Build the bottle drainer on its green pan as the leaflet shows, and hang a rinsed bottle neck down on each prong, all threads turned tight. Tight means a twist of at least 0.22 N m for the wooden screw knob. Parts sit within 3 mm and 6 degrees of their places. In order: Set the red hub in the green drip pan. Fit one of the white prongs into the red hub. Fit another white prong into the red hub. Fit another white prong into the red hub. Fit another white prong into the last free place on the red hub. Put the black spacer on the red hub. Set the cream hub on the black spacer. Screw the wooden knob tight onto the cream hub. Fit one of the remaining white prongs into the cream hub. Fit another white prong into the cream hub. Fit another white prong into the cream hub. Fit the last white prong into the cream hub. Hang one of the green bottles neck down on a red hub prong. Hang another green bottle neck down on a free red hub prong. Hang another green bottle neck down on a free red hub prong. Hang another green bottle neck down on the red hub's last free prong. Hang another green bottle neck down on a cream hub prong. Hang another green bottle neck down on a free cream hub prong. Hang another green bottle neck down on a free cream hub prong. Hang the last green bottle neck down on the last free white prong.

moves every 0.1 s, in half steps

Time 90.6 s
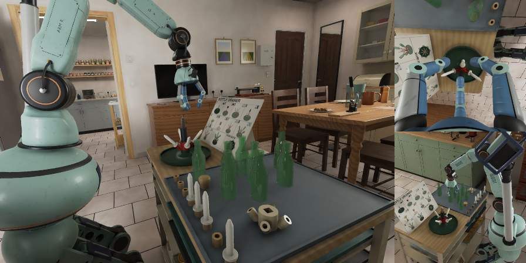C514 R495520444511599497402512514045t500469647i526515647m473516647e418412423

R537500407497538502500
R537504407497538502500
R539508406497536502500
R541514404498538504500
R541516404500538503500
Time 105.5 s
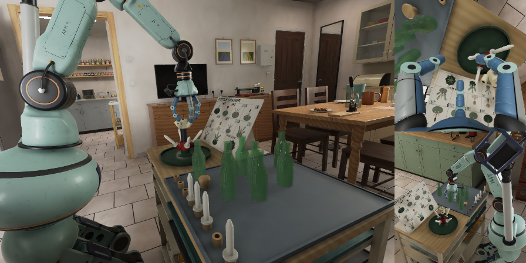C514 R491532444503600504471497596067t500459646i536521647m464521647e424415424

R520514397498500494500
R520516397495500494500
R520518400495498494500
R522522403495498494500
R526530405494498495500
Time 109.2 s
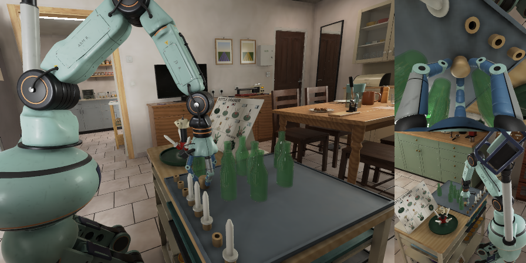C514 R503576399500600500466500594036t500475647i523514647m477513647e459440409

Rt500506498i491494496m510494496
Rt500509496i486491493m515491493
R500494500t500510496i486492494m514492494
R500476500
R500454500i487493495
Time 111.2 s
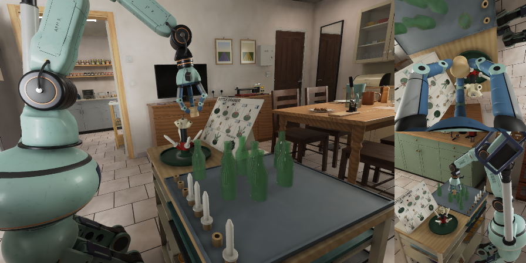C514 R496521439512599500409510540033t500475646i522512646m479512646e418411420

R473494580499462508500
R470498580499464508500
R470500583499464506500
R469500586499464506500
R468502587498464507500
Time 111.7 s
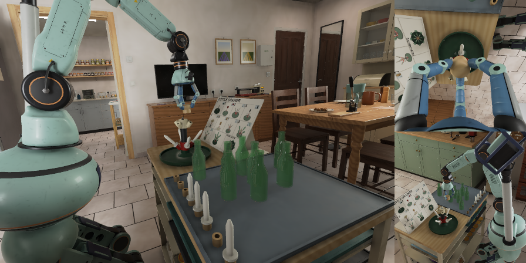C514 R487520462505600500400505506033t500475646i522512646m479512646e418413426

R469504588498464507500
R469506588499466506500
R472508579502472506500
R477512560502480506500
R488516531
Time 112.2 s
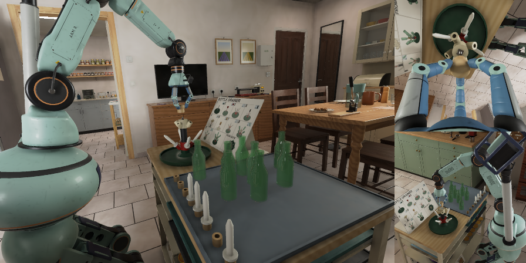C514 R480523482500600500402500480033t500475646i522512646m479512646e421416434

R496518511501498502500
hold
R500502500
hold
hold
R507504490
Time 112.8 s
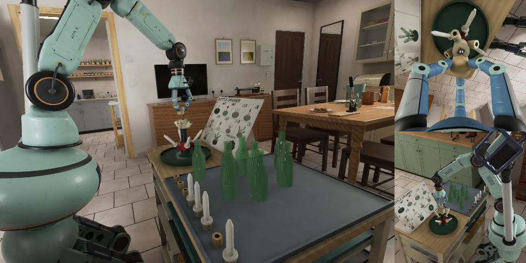C514 R479525482500600500402500480033t500475646i522512646m479512646e422417435

R512508483
R511512484
R507512490
R504508495
Rm512492495
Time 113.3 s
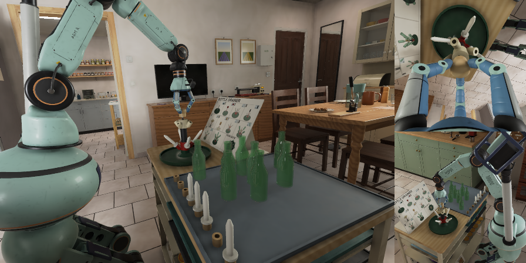C514 R482527479500600500402500480033t500475646i522512646m479512646e424418435

hold
hold
R500502500
R500506500
R500510500
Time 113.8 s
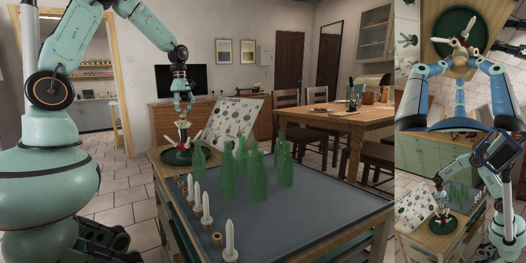C514 R482528479500600500402500480033t500475646i521512646m479512646e424418435

R500512500
R500500500
hold
R500500500
hold
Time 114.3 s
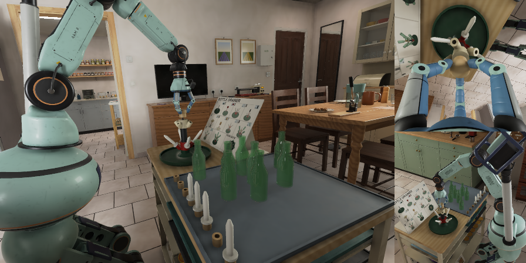C514 R482528479500600500402500480033t500475646i521512646m479511646e424418435

hold
hold
R500502500
hold
R500504500t500510496i488493495m513494494
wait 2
R500500500
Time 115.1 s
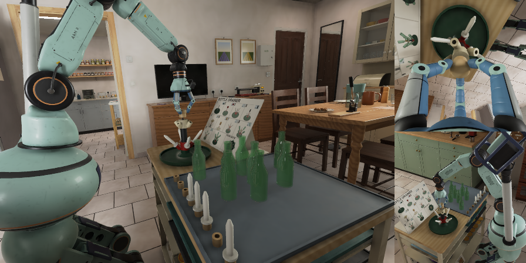C514 R482528479500600500402500480033t500475646i521512646m479512646e424418435

hold
R502500499
R500498497
R497498500
hold
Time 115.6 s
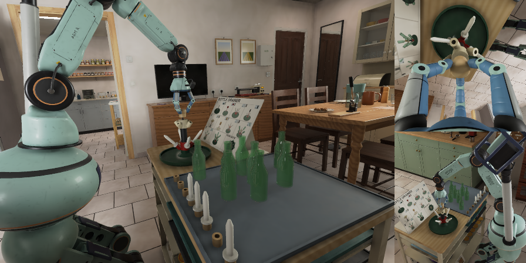C514 R481528479500600500402500480033t500475646i521512646m479512646e424418435

R498502501
R500504500
R500504500
R500504500
R500504500
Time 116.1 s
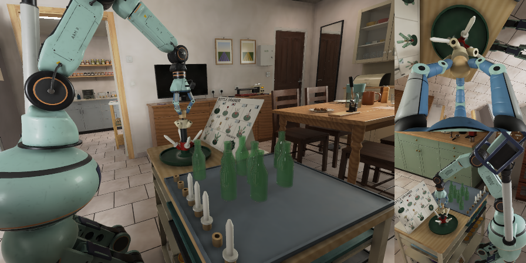C514 R481529479500600500402500480033t500475646i522512646m479512646e424418435

hold
R500502500
R500504500
R500504500
R500502500
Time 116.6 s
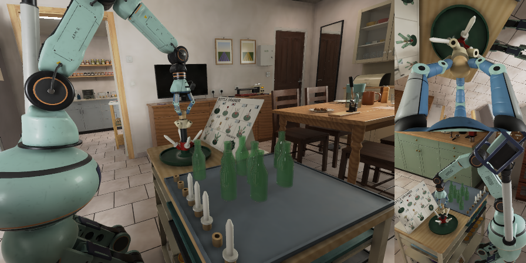C514 R481529479500600500402500480033t500475646i522512646m479512646e425418436

R500502500
R500504500
R500504500
R500506500
hold
Rt500510496m511492495
hold
R500504500
hold
R500500500
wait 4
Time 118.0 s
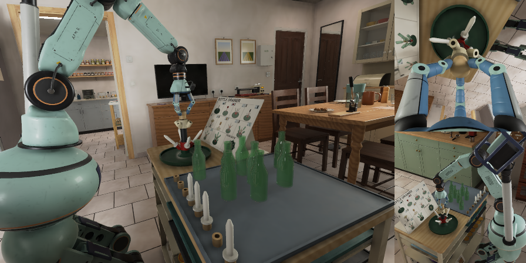C514 R481530479500600500402500480033t500475646i522512646m479512646e425418436

R500500500500508500500
R500500500500544500500t500512495i486491494m513491494
R500502500500584500500m514491494
R500502500500602500500t500513495i485491493
R500500500498606501500
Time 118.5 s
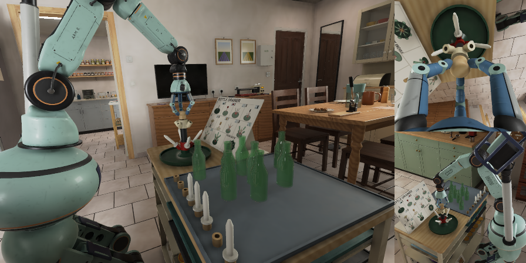C514 R481530479500600501409500541033t500475646i522512646m480512646e424418436

R500502500498608501500
R500502500497608500500
R500500500497606500500
R500502500500606500500
R499502498500608500500
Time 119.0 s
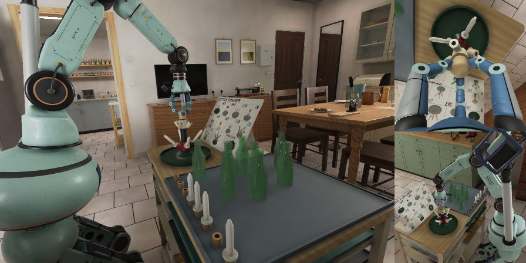C514 R482530479500600501487499599033t500475646i522512646m480512646e425418436

R499500498498606501500
R498502501498606501500
R498502501500606500500
R497502500500604500500
R498502501498604501500
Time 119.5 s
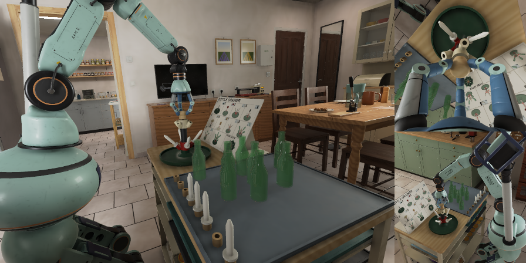C514 R482530479500600501577500564033t500475646i521512646m480512646e425418436

R498502501498608501500
R498502501500608500500i485492493m514490493
R498502501500606500500
R498502501500606500500
R498502501500606500500
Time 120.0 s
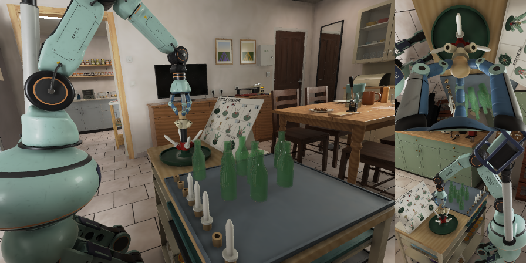C514 R482530479500600500595500468033t500476646i521512646m479512646e425418436

R498502501498606501500
R500502503498606501500
R500502503500606500500
R498502501500604500500
R498502501500606500500
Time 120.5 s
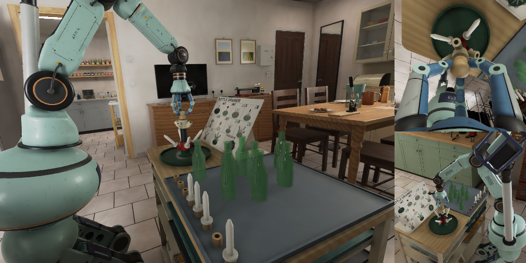C514 R482530479500600500523500403033t500476646i521513646m480512646e425418436

R500502503500608500500
R501500502500606500500
R501502502499606498500
R501502502499598498500
R500500500500560500500
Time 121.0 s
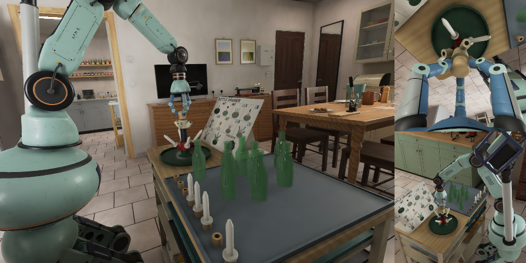C514 R482530479500600500435500424033t500476646i521513646m480512646e425418436

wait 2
R500502500500500500500
Rt500509496i489493495m510492495
Rt500503499i496498499m504497499
Rt500499500i501501500m499501500
Rt500497500i503502500m497502500
Rt500495500i504503500m496502500
Rt500494500i505503500m494503500
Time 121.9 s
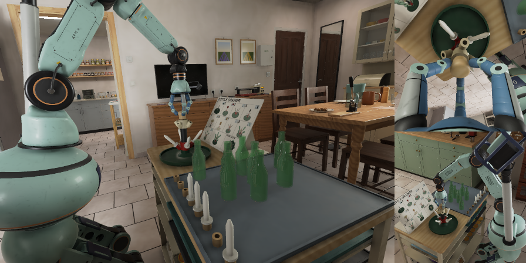C514 R482530479500600500432500427040t500472646i524514646m477514646e425418436

Rt500496500
Ri502501500
R501500502500494500500
R501500502500456500500
R500500500500416500500
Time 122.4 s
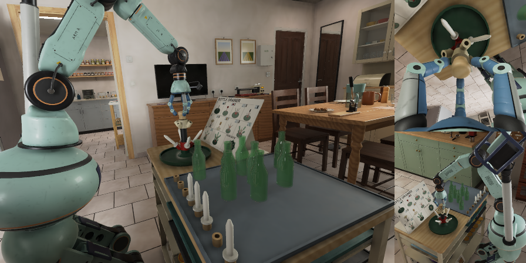C514 R482530479500600500443500418048t500468646i528516646m472516646e425418436

R500498500500400500500
R500498500501398502500
R500500500501398502500
R500502500502396499500
R499500498502398499500
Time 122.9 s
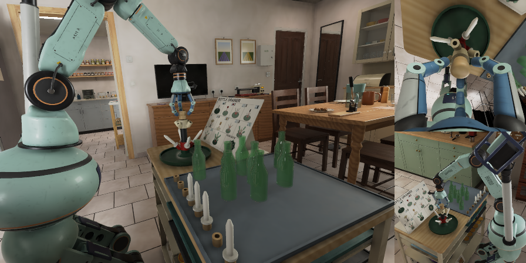C514 R482530479500600500536500407048t500468646i528516646m472516646e425418436

R500500500501396502500
R500500500501398502500
R500500500500396500500
R500500500502396499500
R500500500501396502500
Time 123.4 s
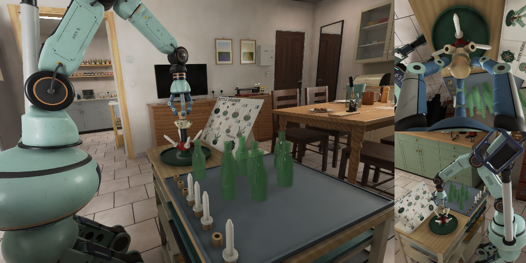C514 R481530479500600500598500479048t500468646i528516646m472516646e425418436

R500500500500398500500
R500500500502398499500
R500500500501396502500
R500500500500398500500
R501500502500396500500
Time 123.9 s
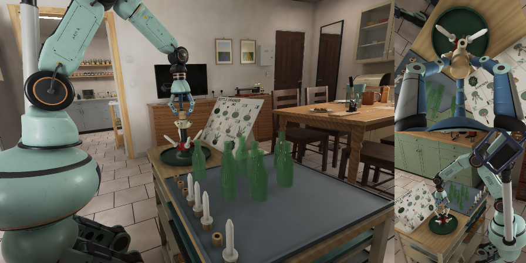C514 R482530479500600500572500570048t500468646i528516646m472516646e425418436

R500500500500396500500
R500500500500398500500
R500500500501396502500
R500500500501396502500
R500500500502398499500
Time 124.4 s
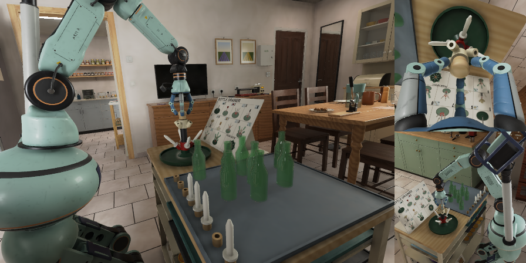C514 R482530479499600500480500598048t500468646i528516646m472516646e425419436

R500500500502398499500
R500500500500396500500
R500500500500398500500
R500500500500398500500
R500500500500398500500
